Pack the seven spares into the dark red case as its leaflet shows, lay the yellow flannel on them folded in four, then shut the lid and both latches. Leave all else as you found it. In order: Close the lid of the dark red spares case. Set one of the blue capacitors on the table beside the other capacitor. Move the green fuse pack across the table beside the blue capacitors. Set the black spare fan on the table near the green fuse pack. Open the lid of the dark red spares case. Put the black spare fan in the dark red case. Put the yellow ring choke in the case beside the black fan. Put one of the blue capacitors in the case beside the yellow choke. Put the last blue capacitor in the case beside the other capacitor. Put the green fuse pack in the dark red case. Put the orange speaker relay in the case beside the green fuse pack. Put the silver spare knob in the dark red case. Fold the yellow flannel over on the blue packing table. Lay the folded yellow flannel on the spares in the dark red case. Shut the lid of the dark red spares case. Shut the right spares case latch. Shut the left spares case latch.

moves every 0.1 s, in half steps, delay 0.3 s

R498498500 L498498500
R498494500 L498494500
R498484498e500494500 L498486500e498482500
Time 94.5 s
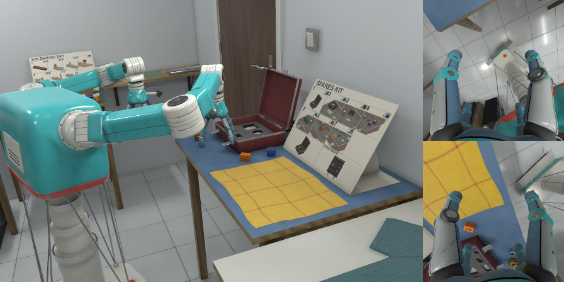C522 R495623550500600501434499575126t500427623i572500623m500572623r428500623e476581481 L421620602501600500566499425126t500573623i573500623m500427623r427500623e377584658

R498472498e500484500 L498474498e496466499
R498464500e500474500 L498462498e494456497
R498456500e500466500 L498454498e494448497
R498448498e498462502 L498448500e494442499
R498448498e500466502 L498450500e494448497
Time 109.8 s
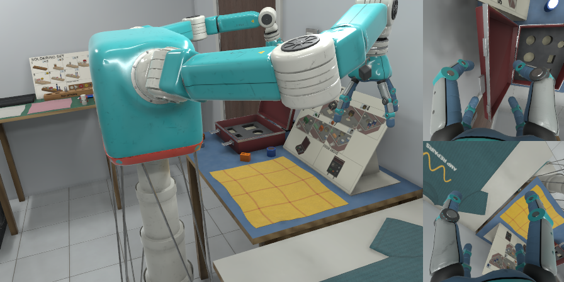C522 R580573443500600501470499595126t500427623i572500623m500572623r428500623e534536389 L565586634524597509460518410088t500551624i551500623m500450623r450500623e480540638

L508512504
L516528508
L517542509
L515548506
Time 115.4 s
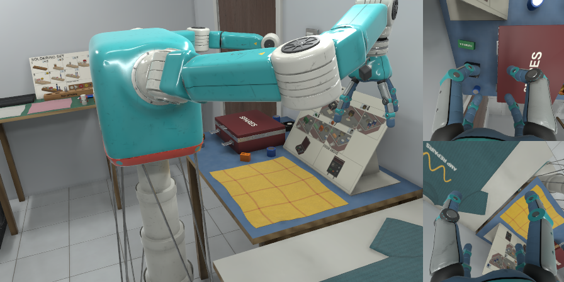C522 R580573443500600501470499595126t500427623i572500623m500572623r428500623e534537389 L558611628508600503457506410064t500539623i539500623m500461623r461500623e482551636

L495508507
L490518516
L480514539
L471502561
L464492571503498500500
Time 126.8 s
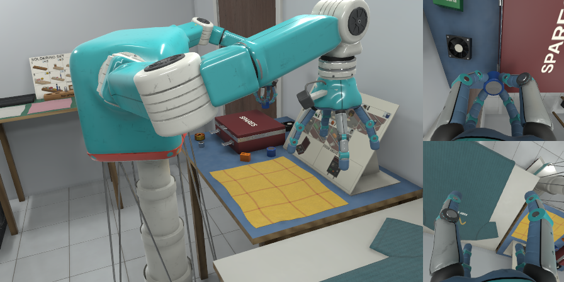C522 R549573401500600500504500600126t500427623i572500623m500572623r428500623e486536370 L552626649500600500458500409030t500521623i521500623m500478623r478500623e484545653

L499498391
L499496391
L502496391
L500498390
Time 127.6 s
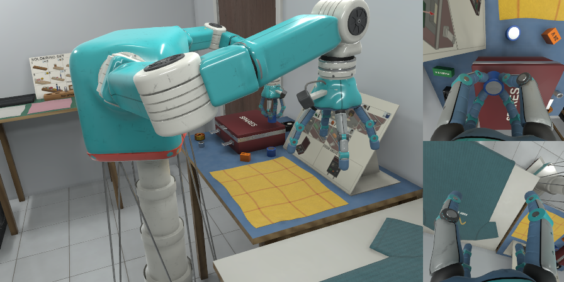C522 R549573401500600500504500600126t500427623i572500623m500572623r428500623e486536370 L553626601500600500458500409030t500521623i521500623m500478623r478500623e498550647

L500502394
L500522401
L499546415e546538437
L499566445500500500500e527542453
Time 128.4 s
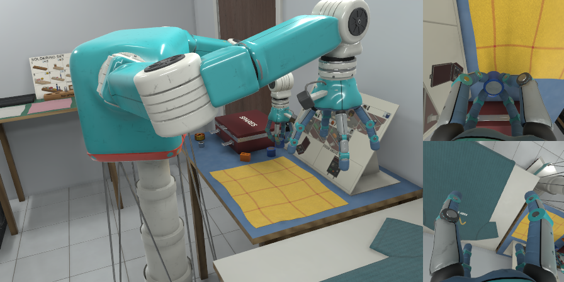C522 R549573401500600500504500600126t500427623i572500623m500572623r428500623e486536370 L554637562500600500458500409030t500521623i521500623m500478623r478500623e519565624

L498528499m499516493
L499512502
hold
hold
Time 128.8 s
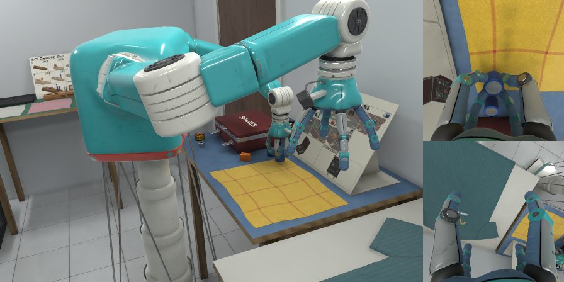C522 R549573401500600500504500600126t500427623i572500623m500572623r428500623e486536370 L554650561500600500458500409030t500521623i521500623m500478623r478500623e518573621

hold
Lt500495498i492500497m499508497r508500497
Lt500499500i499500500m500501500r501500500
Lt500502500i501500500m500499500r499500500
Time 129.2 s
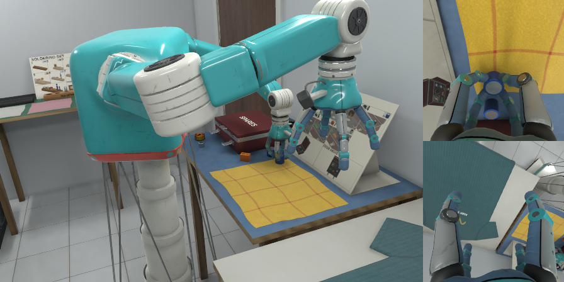C522 R549573401500600500504500600126t500427623i572500623m500572623r428500623e486536370 L554651562500600500458500409030t500521623i521500623m500478623r478500623e518574621

Lt500503500i503500500m500498500r497500500
Lt500504500i503500500m500497500r496500500
Lt500506500i507500500m500494500r494500500
Lr496500500
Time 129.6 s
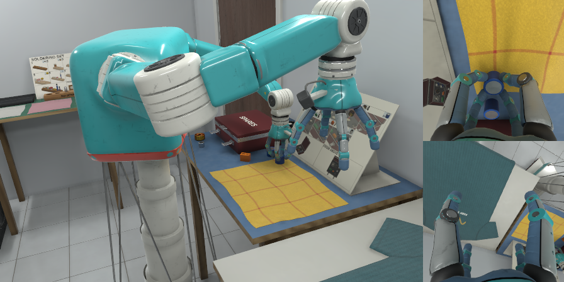C522 R549573401500600500504500600126t500427623i572500623m500572623r428500623e486536370 L554651562500600500458500409034t500523623i523500623m500476623r476500623e518574621

hold
hold
hold
L497492501t500502500i502500500m500498500r498500500
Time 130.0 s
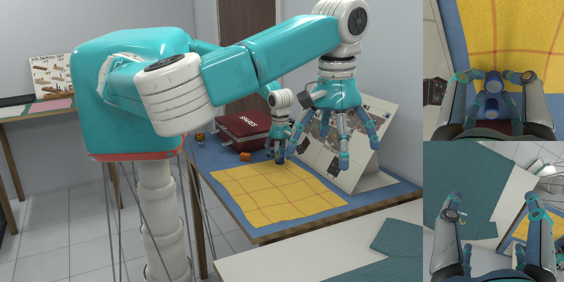C522 R549573401500600500504500600126t500427623i572500623m500572623r428500623e486536370 L554651562500600500458500409044t500529623i529500623m500471623r471500623e518574621

L497480501
L500464500r498500500
L500448500
L499430502t500504500i505500500m500495500r495500500
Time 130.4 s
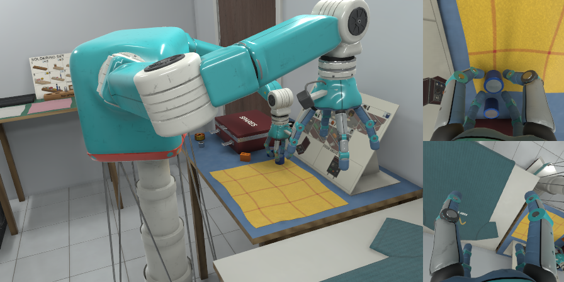C522 R549573401500600500504500600126t500427623i572500623m500572623r428500623e486536370 L554650562500600500458500409048t500530623i530500623m500470623r470500623e518574621

L499412506m500496500
L498416515500492500500
L496440526501476498500
L495464535501466498500t500501500
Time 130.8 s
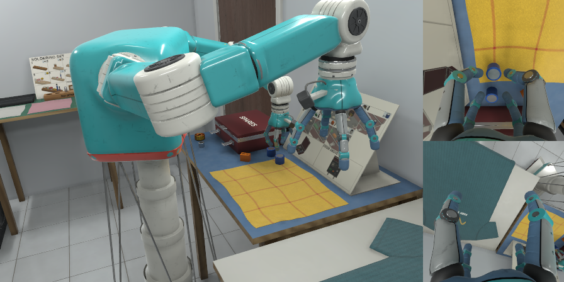C522 R549573401500600500504500600126t500427623i572500623m500572623r428500623e486536370 L554637562500600500458500409053t500533623i533500624m500467623r467500623e519568624

L496480537500464500500
L495490539500464500500
L495496539501464498500
L493498538501462498500
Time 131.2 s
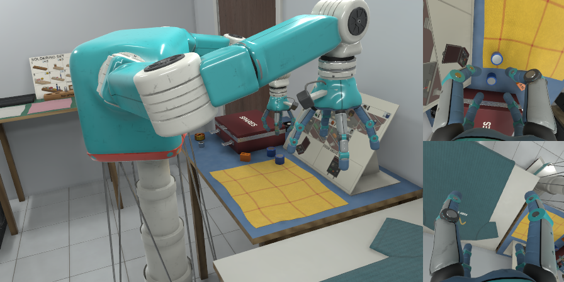C522 R549573401500600500504500600126t500427623i572500623m500572623r428500623e486536370 L553626568501600500475500403057t500535623i536500624m500465623r464500623e517560629

L494498536501462498500
L495498535501464498500
L495498535499464497500
L495498535499464497500
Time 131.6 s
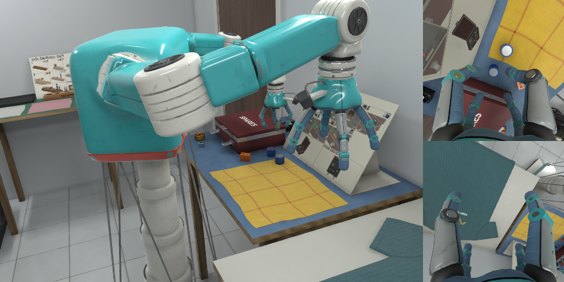C522 R549573401500600500504500600126t500427623i572500623m500572623r428500623e486536370 L552626576502600500503500400058t500536623i536500624m500465623r464500623e512559635

L495498535500464500500
L496496533500464500500
L496496533499464497500
L496498530499464497500
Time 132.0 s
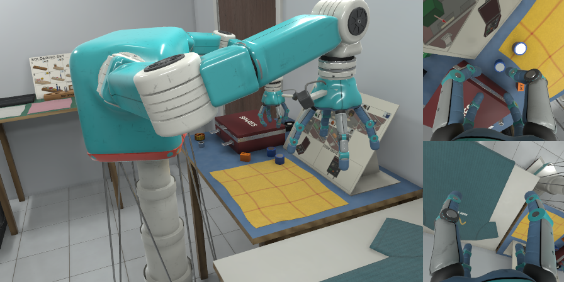C522 R549573401500600500504500600126t500427623i572500623m500572623r428500623e486536370 L552626584503600501530500405058t500536623i536500624m500465623r464500623e506557640

L494498532499464497500
L494498532498464499500
L496496530498464499500
L497498531499462497500
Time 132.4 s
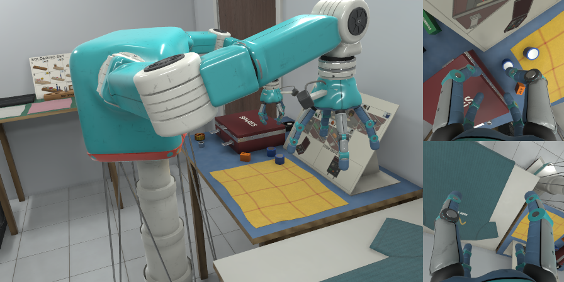C522 R549573401500600500504500600126t500427623i572500623m500572623r428500623e486536370 L551626591504600501555498417058t500536623i536500624m500465623r464500623e502556643

L500498531499462497500
L503498530498464499500
L505496529498464499500
L510496530499464497500
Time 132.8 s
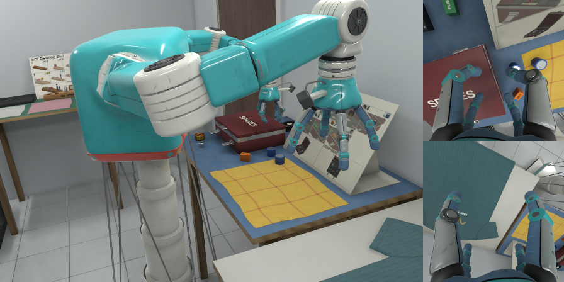C522 R549573401500600500504500600126t500427623i572500623m500572623r428500623e486536370 L551626598506600501576496436058t500536623i536500624m500465623r464500623e497554646

L514498527499464497500
L516498524498464499500
L520498521498464499500
L523498519499464497500
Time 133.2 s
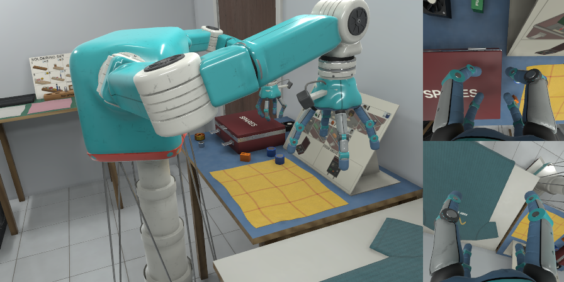C522 R549573401500600500504500600126t500427623i572500623m500572623r428500623e486536370 L552625605507600501591495459058t500536623i536500624m500465623r464500623e494553648

L526498516499464497500
L527496514499464497500
L527496514497464498500
L528498515497464498500
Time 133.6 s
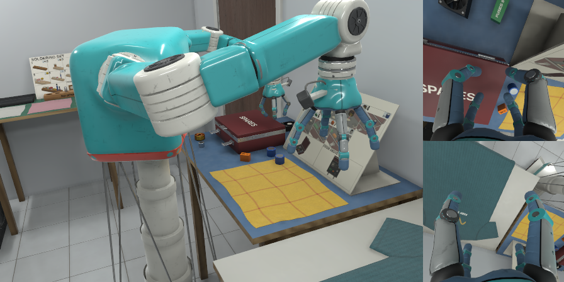C522 R549573401500600500504500600126t500427623i572500623m500572623r428500623e486536370 L557626609507600502599493486058t500536623i536500624m500465623r464500623e494554648

L528498515499464497500e511502493
L528498515499464497500e511500493
L528498515497464498500
L528498515497464498500
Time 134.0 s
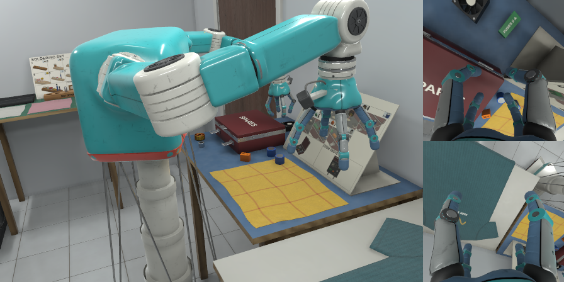C522 R549573401500600500504500600126t500427623i572500623m500572623r428500623e486536370 L564626612508600501599492513058t500536623i536500624m500465623r464500623e497555647

L530496516498464496500
L533496515498464496500
L533498515498464496500
L534498517497464498500
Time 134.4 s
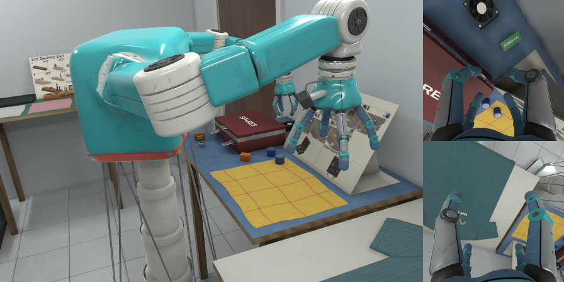C522 R549573401500600500504500600126t500427623i572500623m500572623r428500623e486536370 L570626616509600502591491540058t500536623i536500624m500465623r464500623e500556645

L533496518497464498500
L535498519497464498500
L538502519498464496500
L541516518499468497500
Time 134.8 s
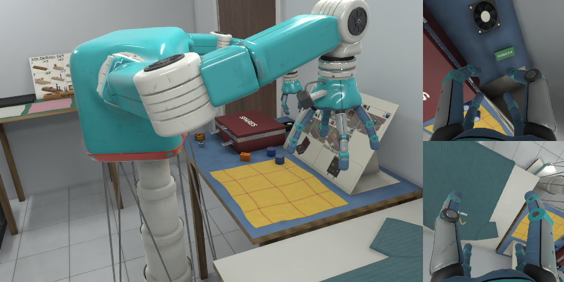C522 R549573401500600500504500600126t500427623i572500623m500572623r428500623e486536370 L578626619511599502576491564058t500536623i536500624m500465623r464500623e503558642

L540536520499478497500
L530552516498488499500
L514560508
L503558502
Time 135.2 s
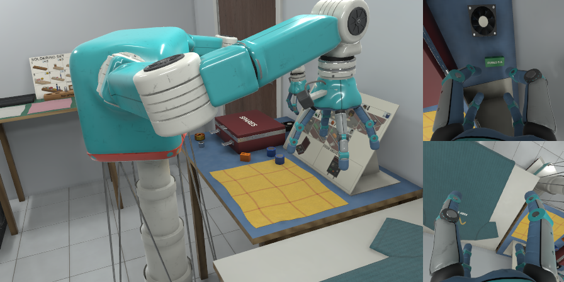C522 R549573401500600500504500600126t500427623i572500623m500572623r428500623e486536370 L586629623511599503558491581058t500536623i536500624m500465623r464500623e509561637

L497546501501500498500
L497528501
L499510502
hold
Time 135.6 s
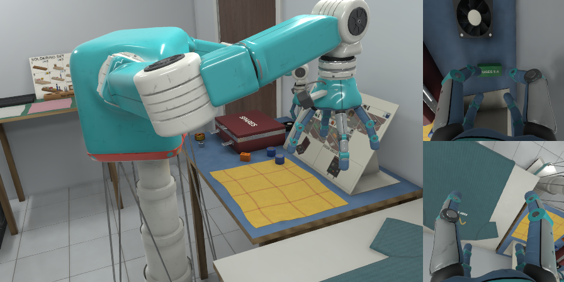C522 R549573401500600500504500600126t500427623i572500623m500572623r428500623e486536370 L589641625511599502555492583058t500536623i536500624m500465623r464500623e513568631

hold
L493510500
L489522503500502500500
L490530501
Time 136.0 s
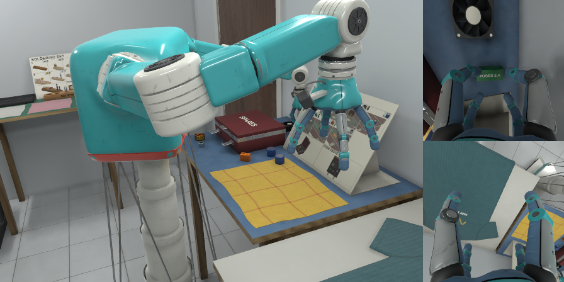C522 R549573401500600500504500600126t500427623i572500623m500572623r428500623e486536370 L589644625512599502555491583058t500536623i536500624m500465623r464500623e513570629

L494530501
L497524501
L498518499t500496500i495500500m500505500r504500500
L498510499t500488500i487500500m500513500r512500500
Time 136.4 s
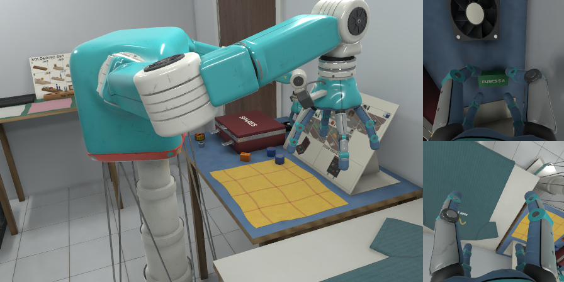C522 R549573401500600500504500600126t500427623i572500623m500572623r428500623e486536370 L588650625511599502556492582058t500536623i536500624m500465623r464500623e513572629

L499504502t500488500i487500500r512500500
Lt500489500i488500500r512500500
L498498499t500499500i497500499m500503499r502500500
Lt500496498i491500496m500509496r507500497
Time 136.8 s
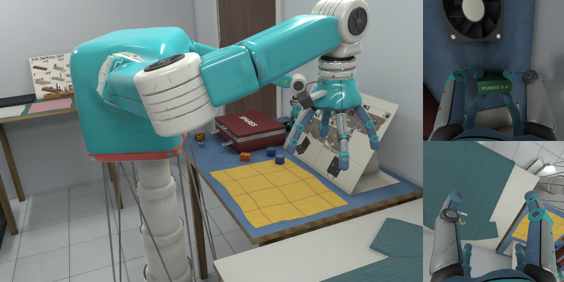C522 R549573401500600500504500600126t500427623i572500623m500572623r428500623e486536370 L588654626512599502556492583043t500528623i529500624m500472624r470500623e513575627

Lt500491495i485500493m500516493r514500493
Lt500488495i482500492m500519492r518500492
Lr516500493
L498486499m500517493
L498468499
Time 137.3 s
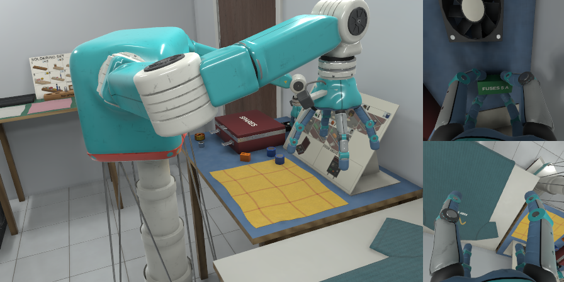C522 R549573401500600500504500600126t500427623i572500623m500572623r428500623e486536370 L588654625512599502556492583037t500525623i525500623m500475623r474500623e513575627

L499444502
L499422502
L494406499
L484400492500502500500
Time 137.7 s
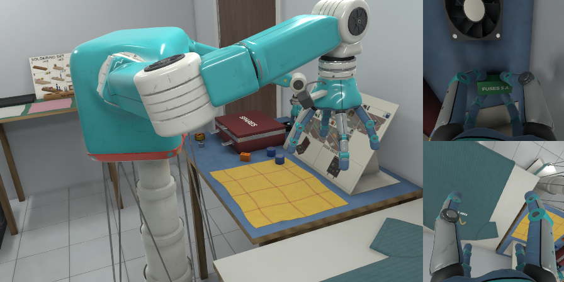C522 R549573401500600500504500600126t500427623i572500623m500572623r428500623e486536370 L588651625512599502556491582036t500524623i525500623m500475623r475500623e513574628

L461414483500504500500
L430446469499506502500
L408476459499506502500
L399490454499508502500
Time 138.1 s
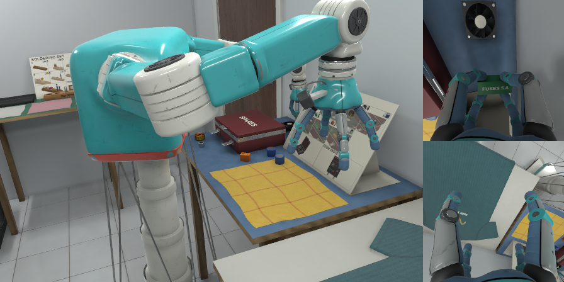C522 R549573401500600500504500600126t500427623i572500623m500572623r428500623e486536370 L586633625512599503556491582036t500524623i525500623m500475623r475500623e510564636

L399496454499510502500
L399498454499510502500
L403498452499510502500
L405498448497510501500
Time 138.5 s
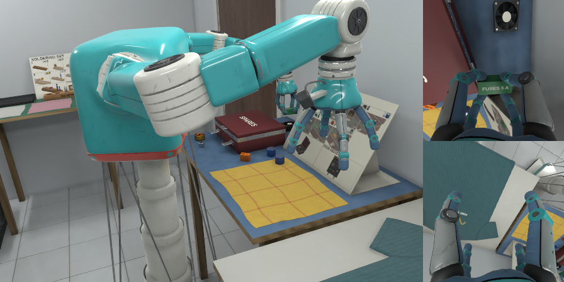C522 R549573401500600500504500600126t500427623i572500623m500572623r428500623e486536370 L569625617512599502560491579036t500524623i525500623m500475623r475500623e498556646

L417498437498510499500
L437498419500510500500
L457498406501510503500
L476496398499510502500e556542466
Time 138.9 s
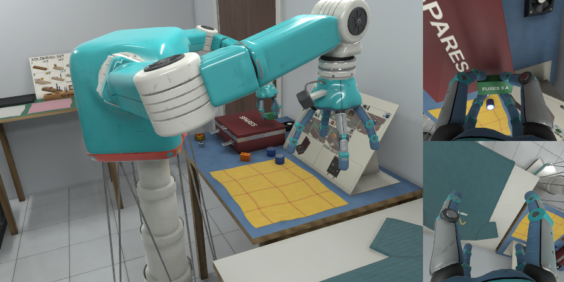C522 R549573401500600500504500600126t500427623i572500623m500572623r428500623e486536370 L548626606512599501566491575036t500524623i525500623m500475623r475500623e488552651

L483498393500508500500e566546458
L483498393500508500500
L484498396500508500500
L484500396
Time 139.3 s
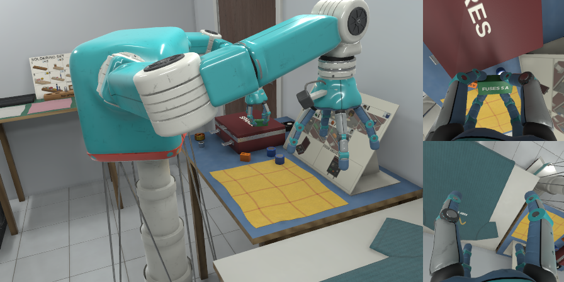C522 R549573401500600500504500600126t500427623i572500623m500572623r428500623e486536370 L538625587512599500571491570036t500524623i525500623m500475623r475500623e494558648

L485518406500502500500
L488548424
L492572453
L495580481e493544477
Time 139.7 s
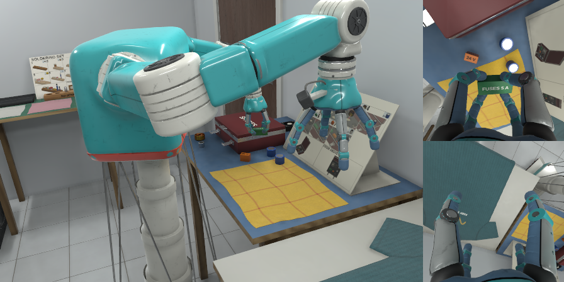C522 R549573401500600500504500600126t500427623i572500623m500572623r428500623e486536370 L535626563512599499574491566036t500524623i525500623m500475623r475500623e509570634

L498576496e486534492
L497564501e486528496
L497548501
L497532501
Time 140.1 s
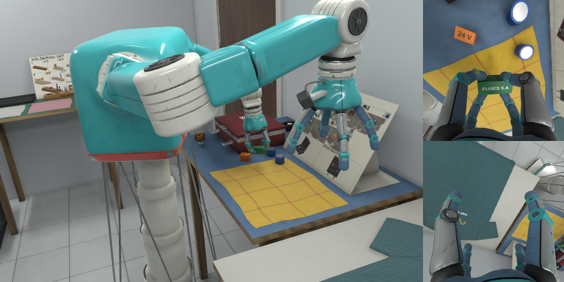C522 R549573401500600500504500600126t500427623i572500623m500572623r428500623e486536370 L533640552512599500575491566036t500524623i525500623m500475623r475500623e513581623

L498518499
L500506500
hold
hold
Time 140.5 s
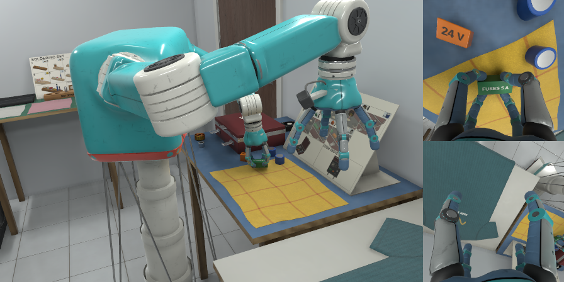C522 R549573401500600500504500600126t500427623i572500623m500572623r428500623e486536370 L533652552512599500575491566036t500524623i525500623m500475623r475500623e510586622

Lt500492497i487500495m500513495r511500496
Lt500497499i496500499m500504499r504500499
Lt500501500i501500500m500499500r499500500
Lt500502500i502500500m500498500r498500500
Lt500503500i503500500m500497500r497500500
Lt500504500i504500500m500496500r496500500
Lt500508500i508500500m500492500r492500500
Lt500506500i506500500m500494500r495500500
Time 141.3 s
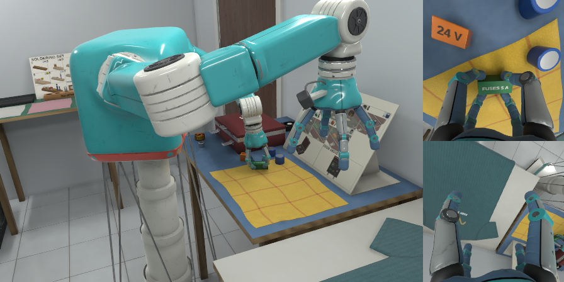C522 R549573401500600500504500600126t500427623i572500623m500572623r428500623e486536370 L533653552512599499575491566040t500526623i527500624m500473623r472500623e510587622

hold
hold
Lt500502500i502500500m500498500r498500500
L497486501
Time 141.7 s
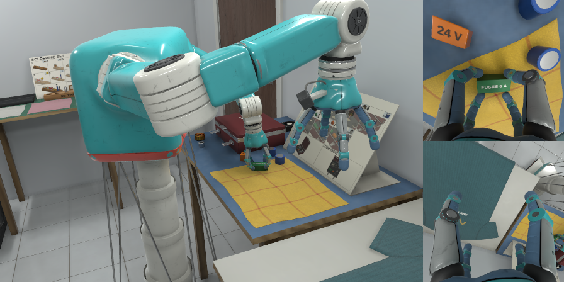C522 R549573401500600500504500600126t500427623i572500623m500572623r428500623e486536370 L533653552512599499575491566053t500533623i533500624m500467623r466500623e510587622

L497472501
L500456500
L502442501t500504500i504500500m500496500r496500500
L506424513t500508500i508500500m500492500r492500500
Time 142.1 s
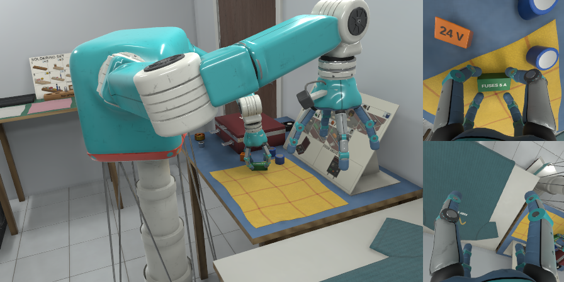C522 R549573401500600500504500600126t500427623i572500623m500572623r428500623e486536370 L533651552512599499575491566058t500536623i536500624m500465623r464500623e510586622

L513414532500498500500
L526430556500490500500
L536456579497480501500e472444558
L542480592497474501500
